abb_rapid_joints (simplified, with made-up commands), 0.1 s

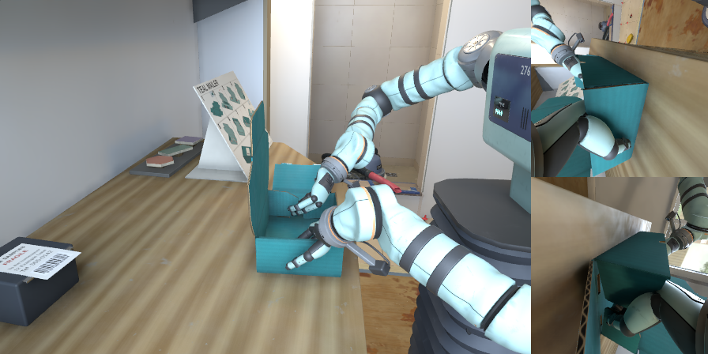R joints 52 50 -75 115 17 -46 13, 475 -67 24, 78 -6 -63, 4 100 -4, 0, tips 13 29 104, 17 39 104, 3 39 103. L joints 19 39 -28 117 58 -63 -40, 468 144 21, 67 8 -74, -6 100 6, 4, tips 10 -30 103, 14 -46 103, 3 -46 105. Torso joints 276. Base. Camera 446 764 416, 11 -93 -35, -99 -12 0
T_ROB_R: MoveAbsJ [51.9,49.7,-74.7,115.5,16.7,-46.5,12.8], v10, fine, tool0;
T_ROB_R: g_MoveTo 0.0;
T_ROB_R: Set_thumb [12.8,29.0,103.6];
T_ROB_R: Set_index [17.1,38.7,104.0];
T_ROB_R: Set_middle [2.8,39.3,102.5];
T_ROB_L: MoveAbsJ [19.1,38.9,-28.0,116.5,57.9,-62.8,-40.2], v10, fine, tool0;
T_ROB_L: g_MoveTo 3.7;
T_ROB_L: Set_thumb [10.0,-29.6,103.3];
T_ROB_L: Set_index [14.2,-45.8,103.0];
T_ROB_L: Set_middle [3.5,-46.0,104.8];
Set_torso [275.9];
Set_base [0.0,0.0,0.0];

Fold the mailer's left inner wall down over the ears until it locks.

T_ROB_R: MoveAbsJ [51.5,49.8,-74.2,116.1,15.5,-47.0,12.9], v30, fine, tool0;
T_ROB_R: g_MoveTo 0.3;
T_ROB_R: Set_thumb [13.8,45.0,97.6];
T_ROB_R: Set_index [16.1,24.7,97.0];
T_ROB_R: Set_middle [3.8,37.3,101.5];
T_ROB_L: MoveAbsJ [17.8,38.5,-28.0,115.3,56.1,-59.2,-43.7], v60, fine, tool0;
T_ROB_L: g_MoveTo 0.3;
T_ROB_L: Set_thumb [16.2,-56.6,90.3];
T_ROB_L: Set_index [16.3,-33.4,97.5];
T_ROB_L: Set_middle [4.1,-35.3,99.7];
Set_torso [275.1];
Set_base [0.0,0.1,0.0];
